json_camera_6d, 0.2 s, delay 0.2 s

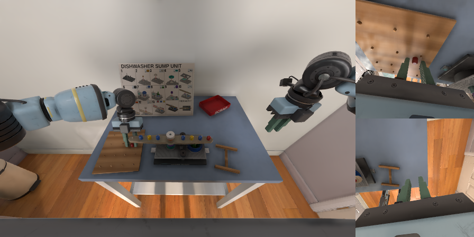R 342 34 424, 0 70 72, 99 -8 8, 21. L -208 113 534, 0 93 38, 100 0 1, 28. Base. Head 0 46. Camera 490, 0 -69 -72
{"right": {"position": [0.342, 0.034, 0.424], "rotation": [-0.109, -0.714, 0.692, 0.994, -0.078, 0.076], "gripper": 0.021}, "left": {"position": [-0.208, 0.113, 0.534], "rotation": [-0.006, -0.376, 0.927, 1.000, -0.001, 0.006], "gripper": 0.028}, "base": [0.000, 0.000, 0.000], "head": [0.001, 0.803]}

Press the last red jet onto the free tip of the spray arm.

{"right": {"position": [0.342, 0.034, 0.424], "rotation": [-0.109, -0.714, 0.692, 0.994, -0.078, 0.076], "gripper": 0.021}, "left": {"position": [-0.208, 0.114, 0.534], "rotation": [-0.006, -0.376, 0.926, 1.000, -0.001, 0.006], "gripper": 0.008}, "base": [0.000, 0.000, 0.000], "head": [0.000, 0.802]}
